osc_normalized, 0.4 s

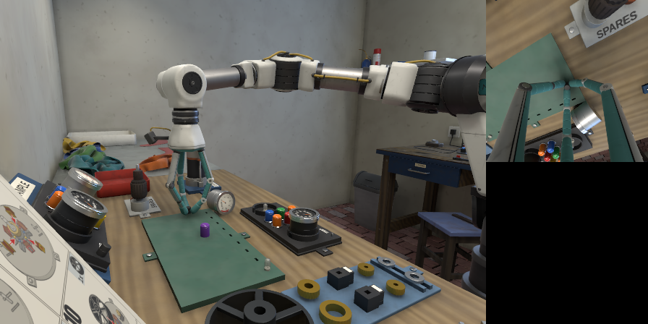R 670 -285 876, 0 0 -100, -74 -68 0, 9, tips 0 -11 199, 10 6 199, -9 5 199. Camera 746 386 1126, -30 -93 -20, -95 30 1

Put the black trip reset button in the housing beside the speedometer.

[-0.262, 0.208, 0.153, 0.000, 0.000, 0.000, 1.00, 0.000, 0.000, 0.000, 0.000, 0.000, 0.000, 0.000, 0.000, 0.000]
